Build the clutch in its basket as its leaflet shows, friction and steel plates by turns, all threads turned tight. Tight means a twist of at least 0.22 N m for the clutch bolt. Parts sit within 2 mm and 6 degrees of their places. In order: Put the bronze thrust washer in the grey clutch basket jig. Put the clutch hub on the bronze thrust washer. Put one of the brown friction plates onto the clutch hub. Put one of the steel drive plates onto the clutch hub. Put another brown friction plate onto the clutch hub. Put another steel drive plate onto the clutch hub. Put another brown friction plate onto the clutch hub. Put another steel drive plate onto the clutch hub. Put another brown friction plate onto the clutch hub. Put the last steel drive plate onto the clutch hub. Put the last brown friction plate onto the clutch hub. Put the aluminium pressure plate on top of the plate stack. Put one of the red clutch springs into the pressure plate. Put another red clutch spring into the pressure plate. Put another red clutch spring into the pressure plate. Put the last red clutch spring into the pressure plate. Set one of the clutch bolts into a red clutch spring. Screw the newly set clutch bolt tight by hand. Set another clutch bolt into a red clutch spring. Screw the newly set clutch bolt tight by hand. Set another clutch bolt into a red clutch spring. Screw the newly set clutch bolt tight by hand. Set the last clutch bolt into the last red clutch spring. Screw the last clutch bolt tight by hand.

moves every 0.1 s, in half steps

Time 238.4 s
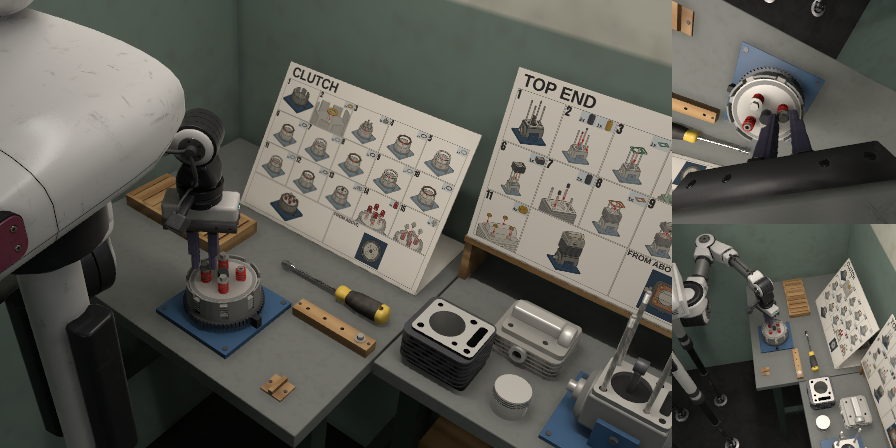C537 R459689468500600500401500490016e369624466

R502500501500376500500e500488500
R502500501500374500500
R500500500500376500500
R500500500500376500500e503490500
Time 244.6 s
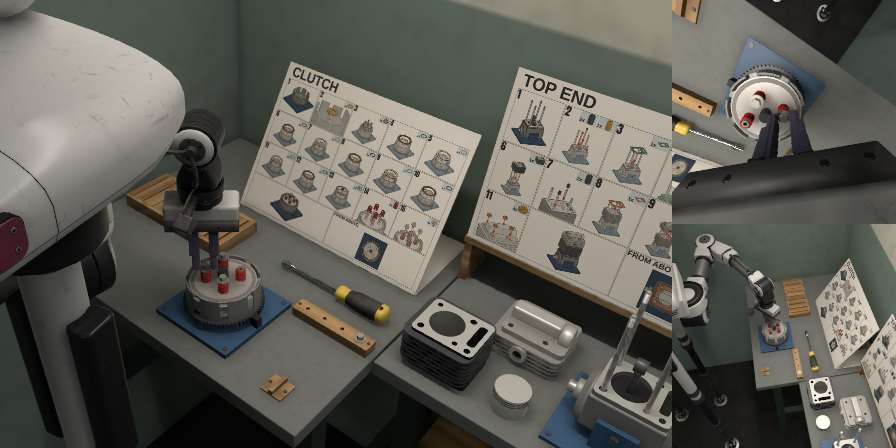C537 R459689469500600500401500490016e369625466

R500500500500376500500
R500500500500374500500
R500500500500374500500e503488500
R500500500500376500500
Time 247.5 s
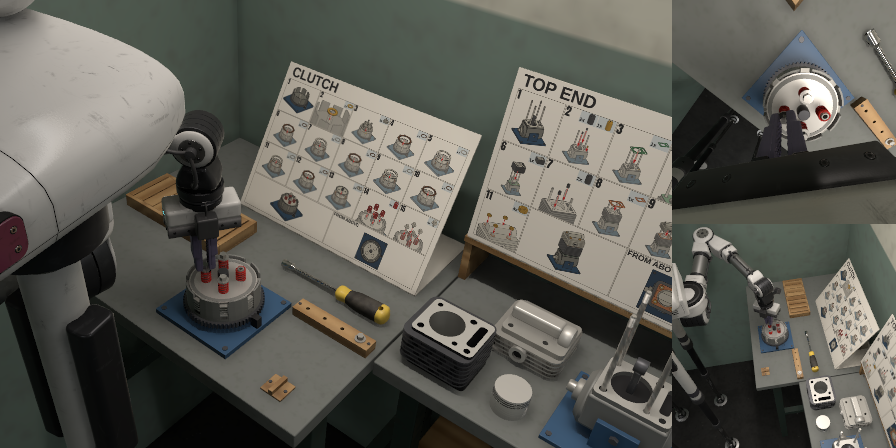C537 R459689468500600501593499536009e370615465

R500500500499624502500
R500500500499624502500e500510503
R500500500500624500500
R500500500500624500500e500506500
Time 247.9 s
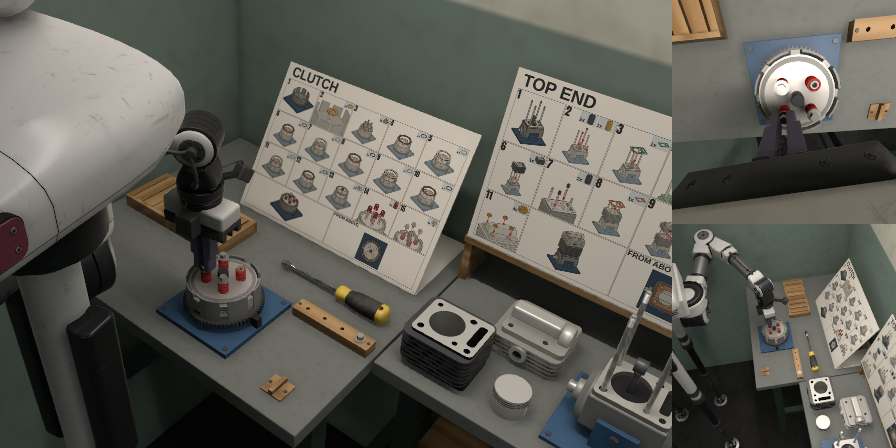C537 R459689468501600501582500442009e370618466

R500500500499624502500
R499500502499624502500
R499500502500624500500e502512501
R499500502500624500500
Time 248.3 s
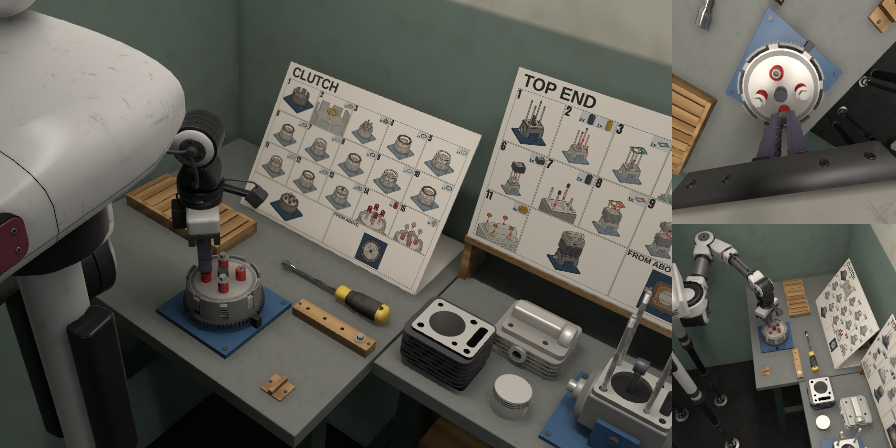C537 R459689468500600500509500400009e370621466

R500500500502626501500e499504502
R499500502502626501500
R499500502500624500500e500508500
R499500502500624500500
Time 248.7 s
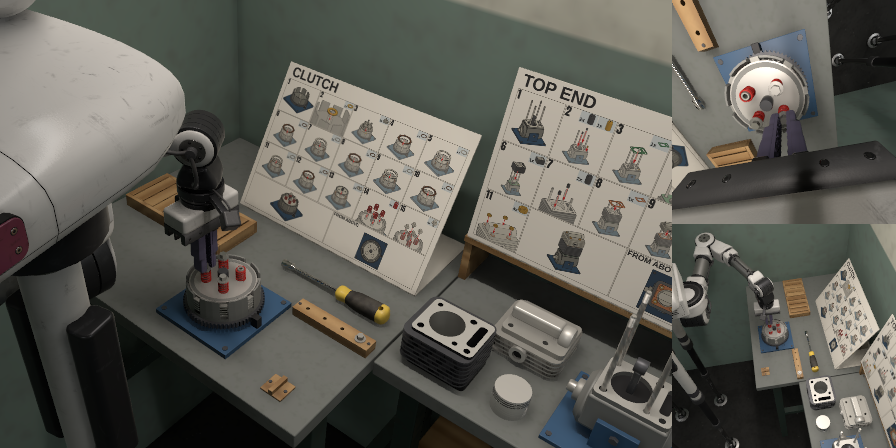C537 R459689468500600500429500429009e369623466

R499500502500624500500e500506500
R499500502500624500500
R499500502500624500500e500508500
R499500502502624501500
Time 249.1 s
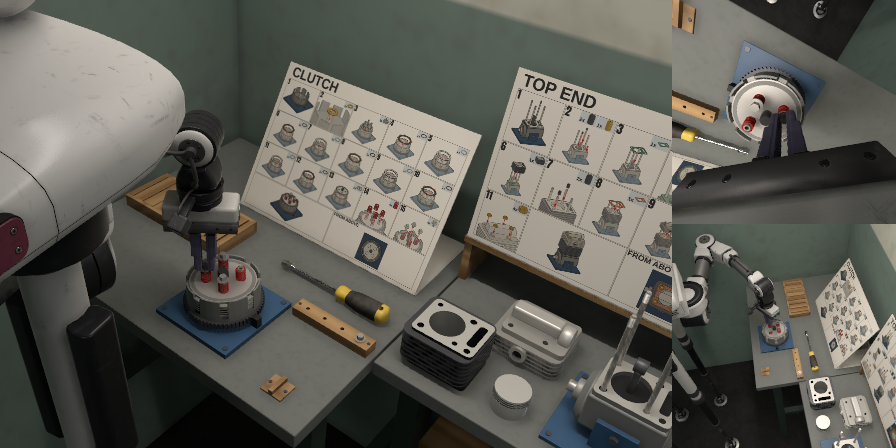C537 R459689468500600500400500509009e369625466

R499500502502624501500e502502501
R500500503500626500500
R500500503500618500510e500504500
R500500503500576500507
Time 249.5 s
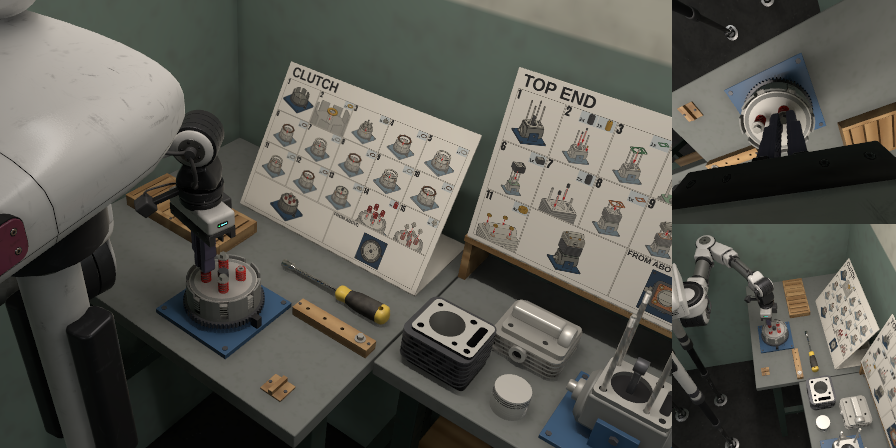C537 R459689468500600500439500580009e369626466

hold
hold
R500500500500492500500
R500500497500452500500
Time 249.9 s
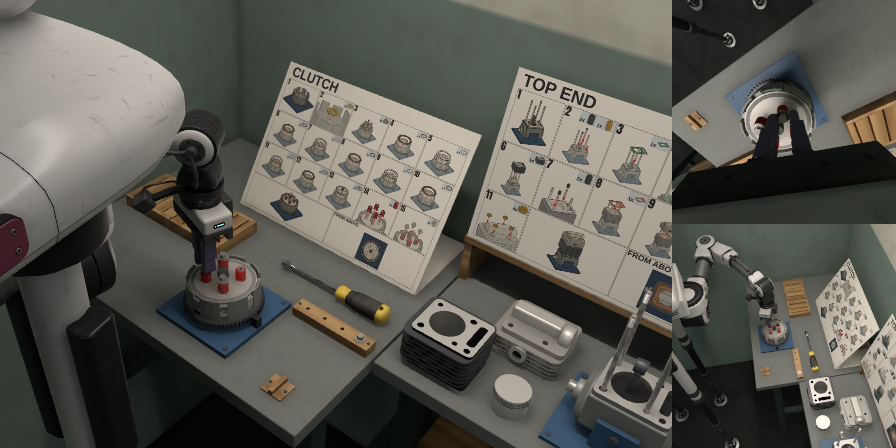C537 R459689469500600500440500580016e369626466

R500498497500408500500
R500498500500382500500e503486500
R500500500500376500500
R500500500502374501500
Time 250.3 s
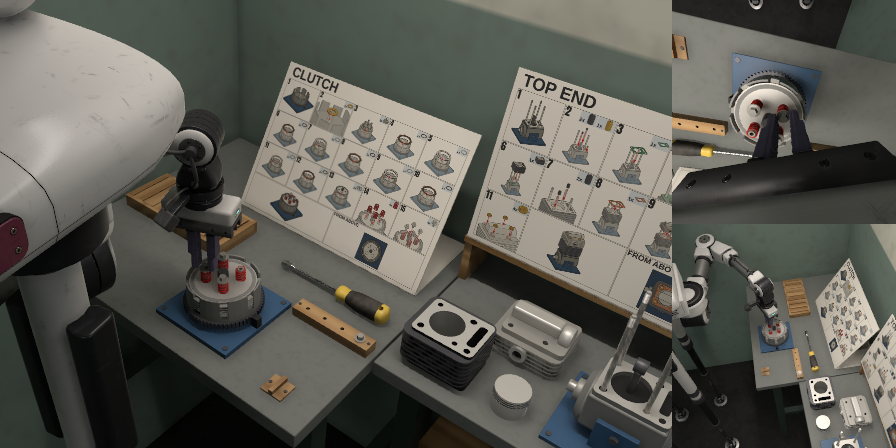C537 R459689468500600500401500511016e369624466

R500500500500376500500e503490500
R500500500500376500500
R500500500500376500500
R500500500502376501500
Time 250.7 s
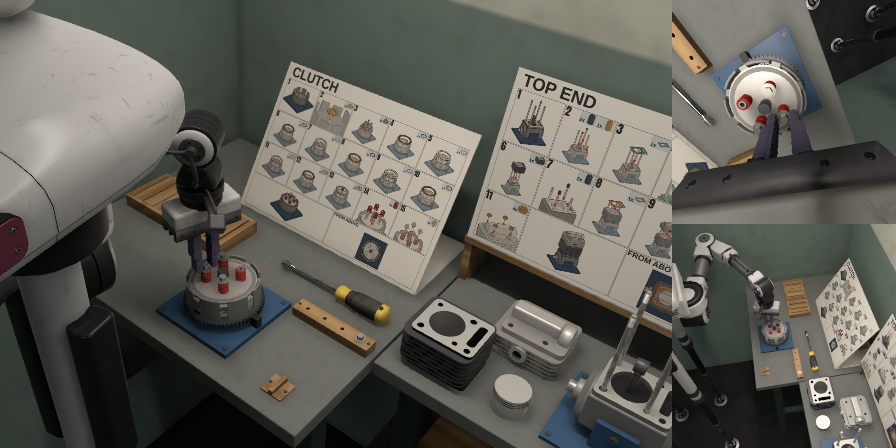C537 R459689468500600500420500440016e369623466

R500500500502376501500e500484500
R500500500501376498500
R500500500501374498500
R500500500500374500500e500490500
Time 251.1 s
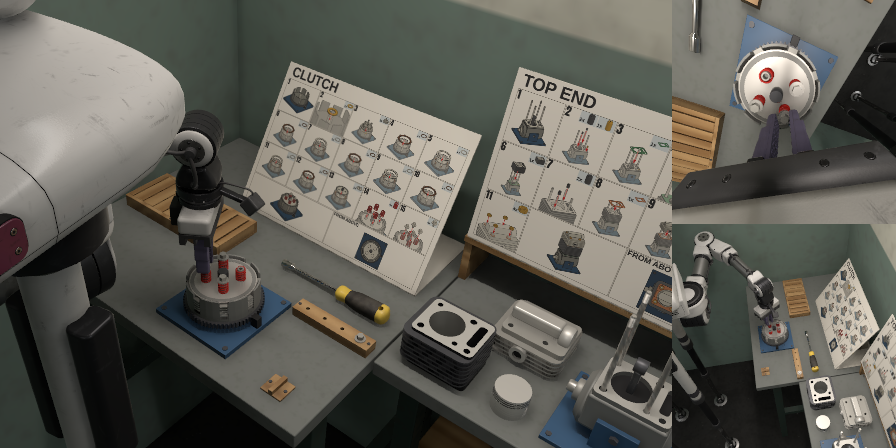C537 R459689469500600501506501400016e369621466

R500500500500376500500
R500500500500376500500e503484500
R500500500500376500500
R500500500500376500500
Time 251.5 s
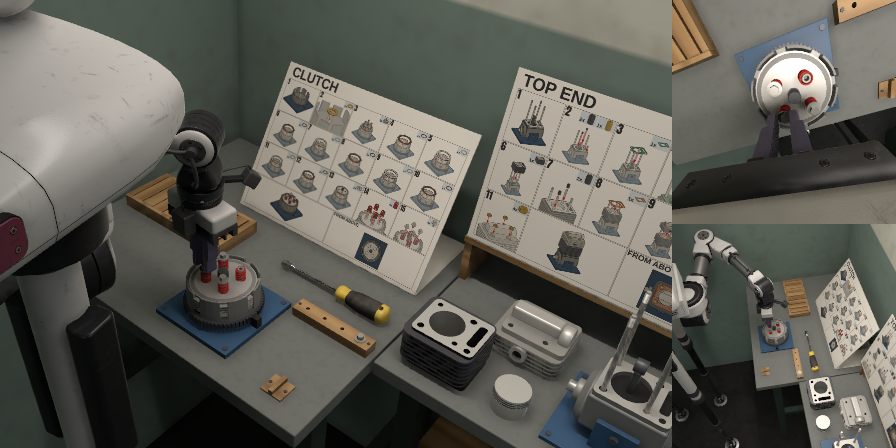C537 R459689469500600501580501440016e370618466

R500500500500376500500e501486498
R500500500501376498500
R500500500501376498500
R501500498501376498500e501486498
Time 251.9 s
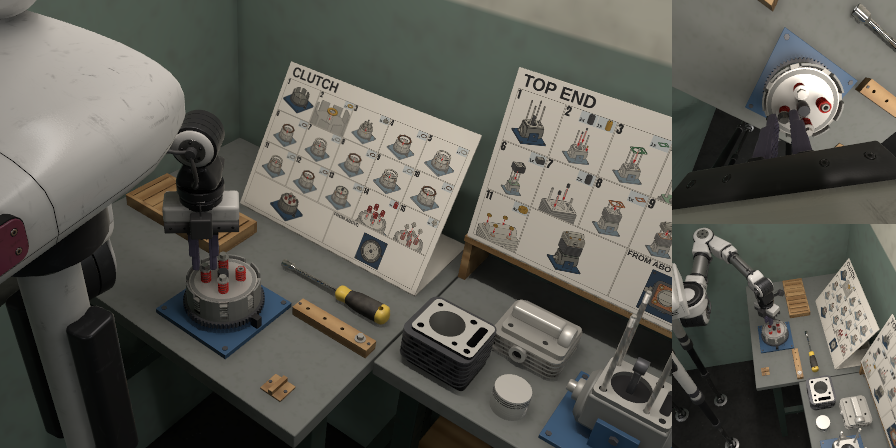C537 R459689469500600501599500512016e370616465

R500500500500376500500
R500500500500376500500e506480499
R500500500500382500484
R500500500500424500500
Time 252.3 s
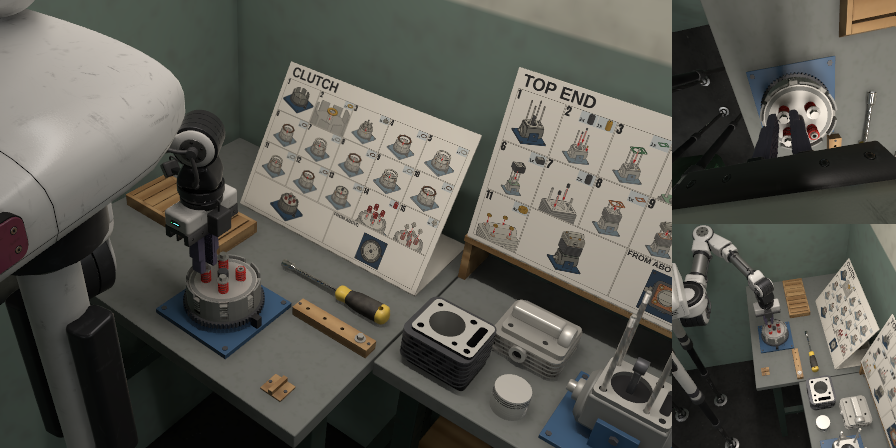C537 R459689469500600500549500587016e371612465

R500500500500468500500
hold
hold
hold
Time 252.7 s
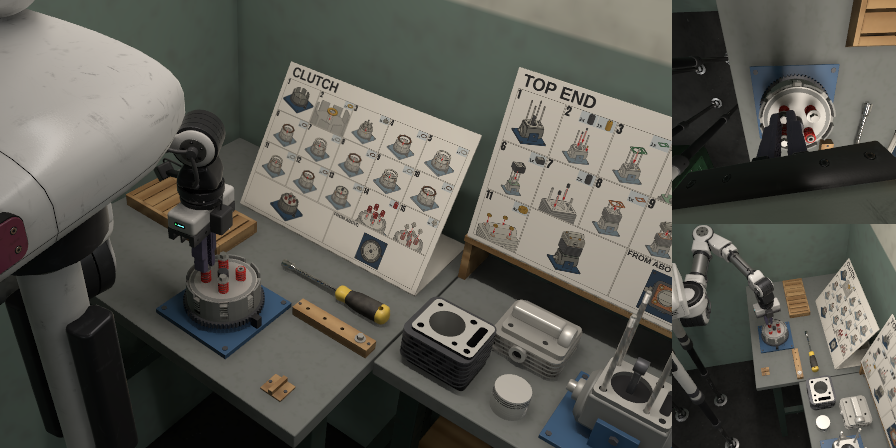C537 R459689468500600500543500590009e371612465

R500500500500550500500e496504499
R500500500500598500500
R500500500500622500500e497512500
R500500500498624499500
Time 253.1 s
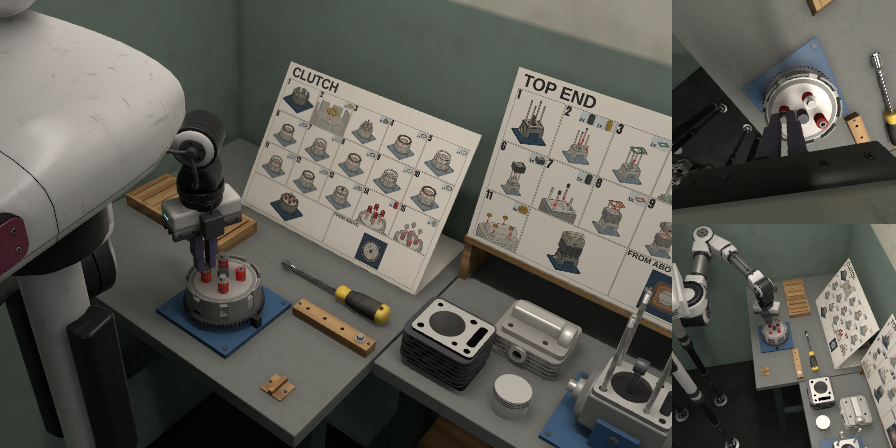C537 R459689468500600501589500546009e371614465

R500500500498624499500e496514499
R500500500500624500500
R500500500500624500500
R500500500500624500500e502510501
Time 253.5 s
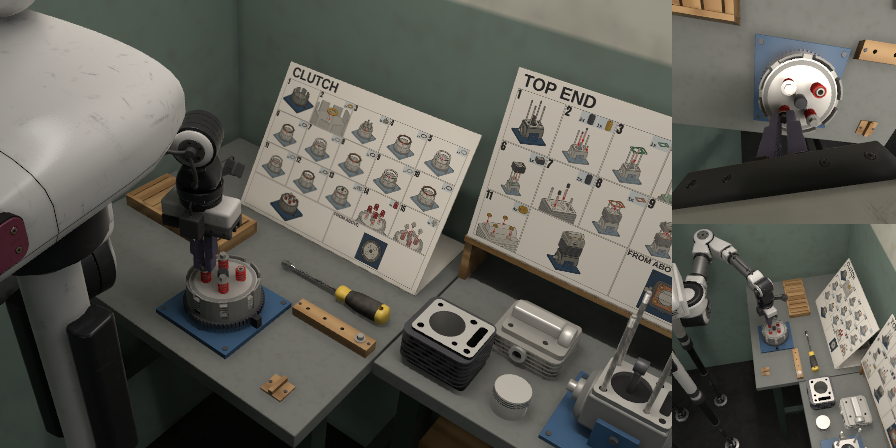C537 R459689468501600500592500462009e370618465

R500500500499624502500
R500500500502624501500
R500500500500626500500e499512502
R499500502500626500500
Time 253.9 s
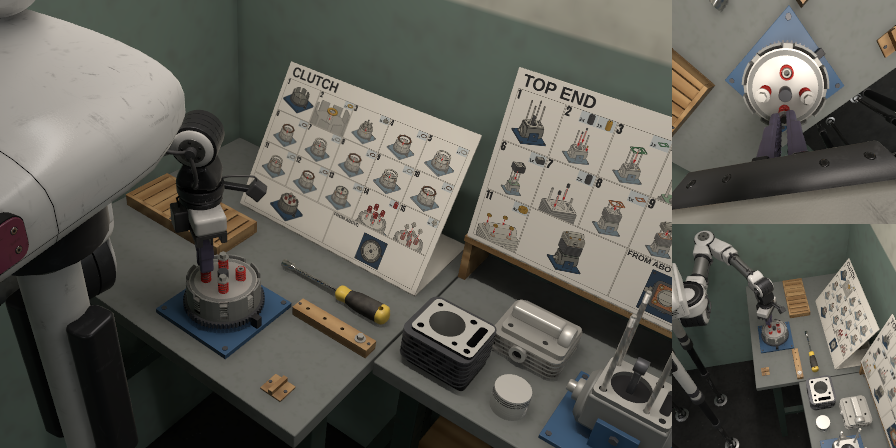C537 R459689468500600500529500404009e370620466

R499500502500624500500e500506500
R499500502502624501500
R499500502502624501500
R499500502502624501500e502508501
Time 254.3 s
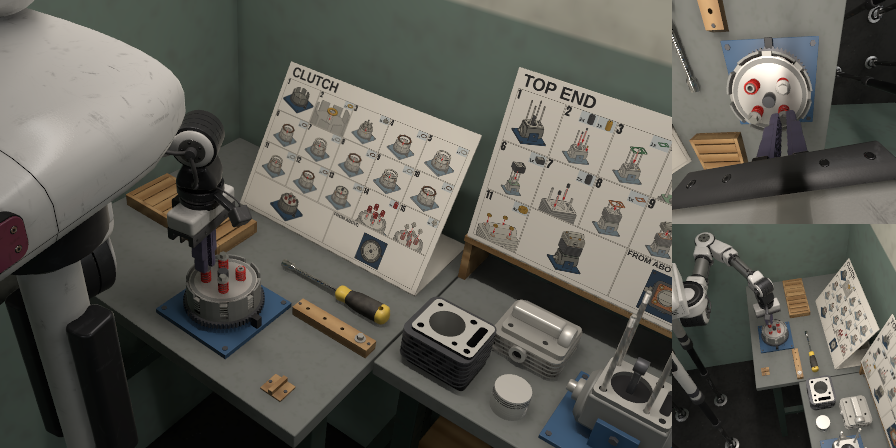C537 R459689468500600500455500410009e369622466

R499500502500624500500
R499500502500624500500e503502500
R499500502500624500500
R499500502502624501500
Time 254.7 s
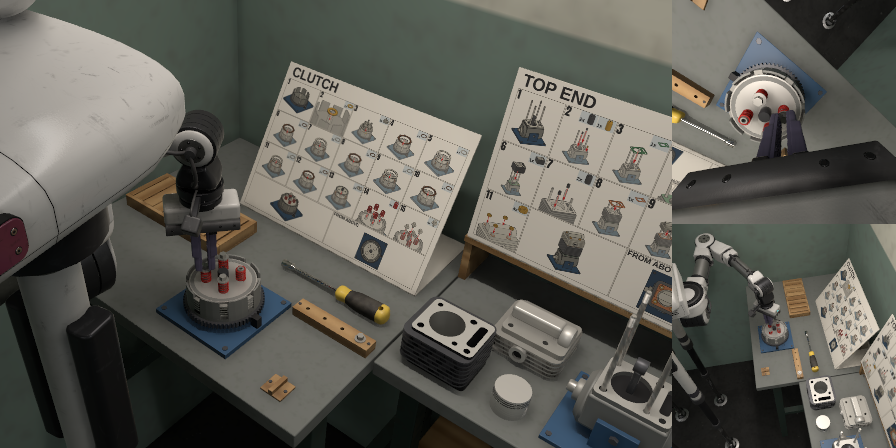C537 R459689468501600500403501476009e369624466

R499502502502626501500e503508502
R499502502502626501500
R500502503500624500500
R502500501499616502510e500502503
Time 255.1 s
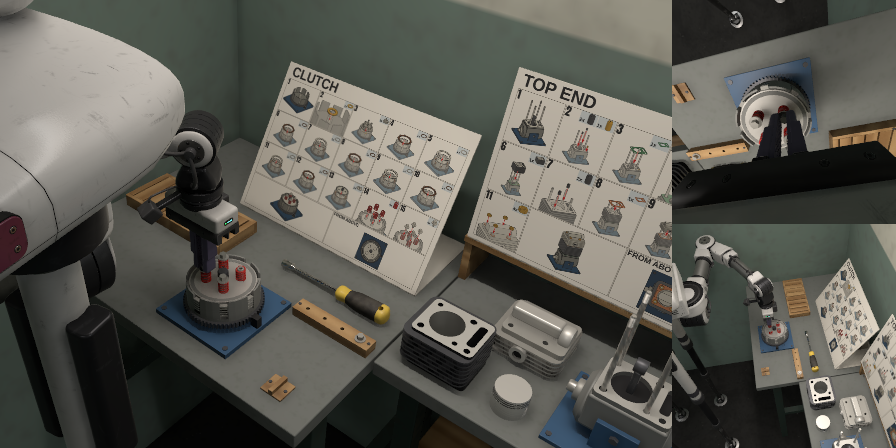C537 R459689468501600500426500567009e369626466

R502500501499576502507
R500500500500532500500
R500500500
R500500500500492500500
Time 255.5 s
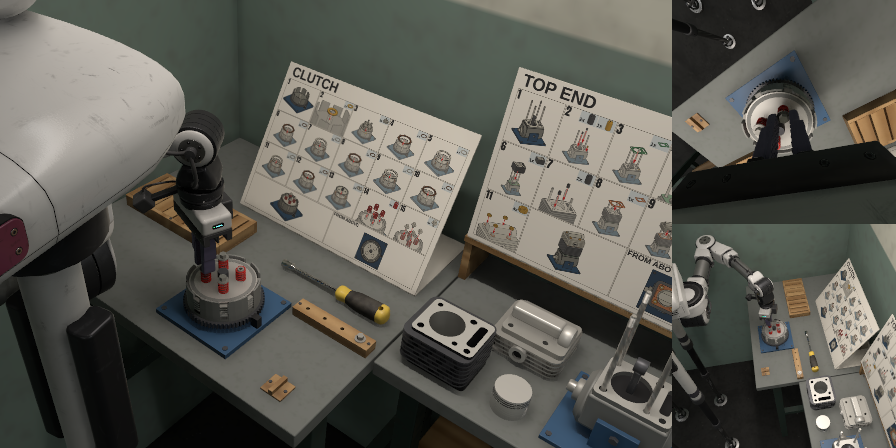C537 R459689469500600500444500583016e369626466

R500502500500452500500
R500502500500410500500
R500500500500386500500e498488499
R500498500500382500500
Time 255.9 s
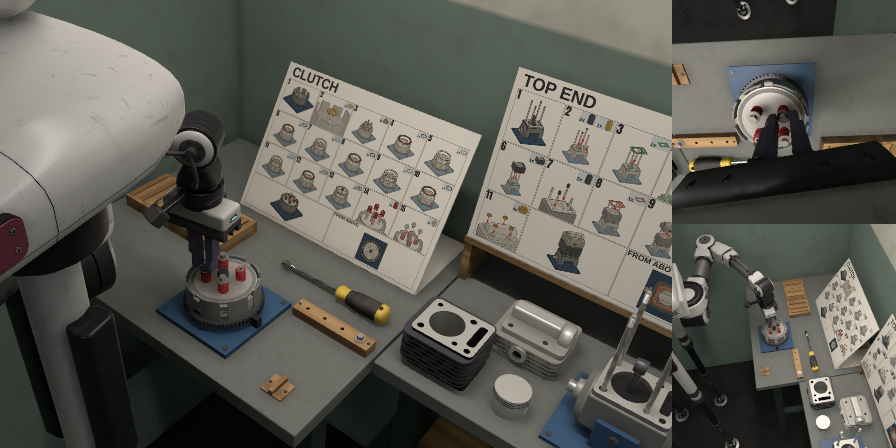C537 R459689469500600500406500535016e369625466

R500500500502380501500
R500500500502380501500
R500500500500380500500e498490499
R500500500501382498500
